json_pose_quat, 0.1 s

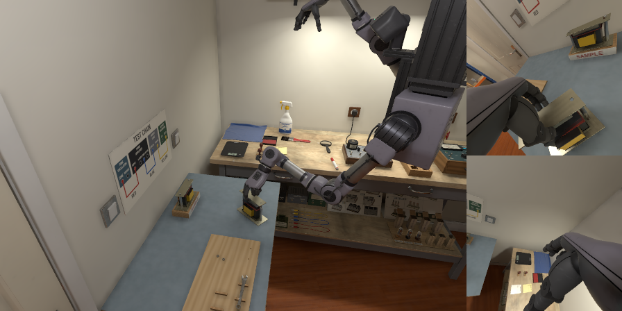R 555 -37 1727, 0 0 -100, 100 0 0, 96, tips 15 -12 123, 26 105 124, 5 106 125, -16 106 122, -40 102 103. L 519 396 1026, 0 0 -100, -16 -99 0, 39, tips 15 -20 124, 23 -73 126, 5 -74 125, -12 -43 55, -28 -40 51. Base. Camera -133 1225 1857, 59 -63 -50, -74 -67 -2
{"right": {"position": [0.555, -0.037, 1.727], "rotation": [0.000, 0.707, 0.707, 0.000], "gripper": 0.096, "thumb": [0.015, -0.012, 0.123], "index": [0.026, 0.105, 0.124], "middle": [0.005, 0.106, 0.125], "ring": [-0.016, 0.106, 0.122], "little": [-0.040, 0.102, 0.103]}, "left": {"position": [0.519, 0.396, 1.026], "rotation": [0.001, -0.997, 0.080, -0.001], "gripper": 0.039, "thumb": [0.015, -0.020, 0.124], "index": [0.023, -0.073, 0.126], "middle": [0.005, -0.074, 0.125], "ring": [-0.012, -0.043, 0.055], "little": [-0.028, -0.040, 0.051]}, "base": [0.000, 0.000, 0.000]}

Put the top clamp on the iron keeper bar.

{"left": {"position": [0.521, 0.389, 1.014], "rotation": [-0.001, -0.998, 0.063, 0.003], "gripper": 0.024, "thumb": [0.017, -0.042, 0.119], "index": [0.022, -0.060, 0.123], "middle": [0.005, -0.065, 0.122], "little": [-0.027, -0.039, 0.051]}}
